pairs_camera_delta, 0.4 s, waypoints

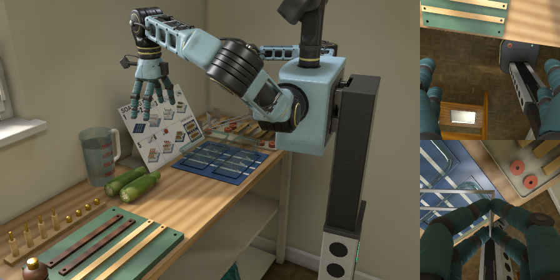R 179 -167 1795, 2 91 41, 93 -17 33, 0, tips 19 -5 131, 19 7 131, -19 7 130, -19 -6 131. L -149 -88 1079, 2 91 41, 42 -38 82, 112, tips 19 66 131, 19 -66 131, -19 -66 131, -19 66 131. Base. Camera 824, -2 -91 -41

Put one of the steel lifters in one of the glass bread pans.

R: position x=-15 y=+21 z=-42 rotation rx=-0.7 ry=-25.3 rz=-11.4 thumb thumb_x=+0 thumb_y=+26 thumb_z=-17 index index_x=+0 index_y=-38 index_z=-30 middle middle_x=+0 middle_y=-36 middle_z=-28 ring ring_x=+0 ring_y=+36 ring_z=-30 | L: position x=+0 y=+0 z=+0 | base forward=+0 left=+0 turn_left=+0.0
